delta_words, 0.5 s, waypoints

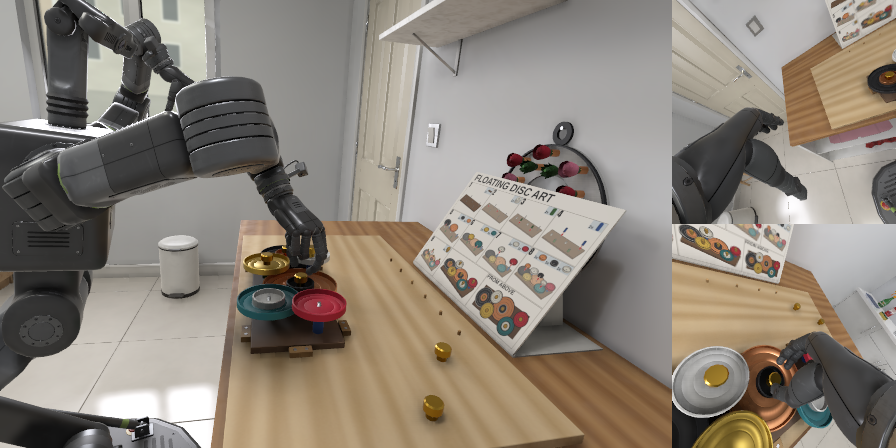R -45 277 669, 1 100 1, 82 0 -57, 30, tips 15 24 124, 24 69 126, 6 69 125, -10 41 65, -21 40 59. L -413 24 1062, 0 100 0, -89 0 -46, 96, tips 15 12 123, 21 -106 124, 4 -106 125, -13 -107 122, -28 -104 102. Base. Camera 372, 2 27 96, 100 -7 0

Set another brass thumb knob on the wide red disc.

R right 85 up 9 near 60 ccw 34t500500500m501501500r500499501l500499500 L near 1 B500500500
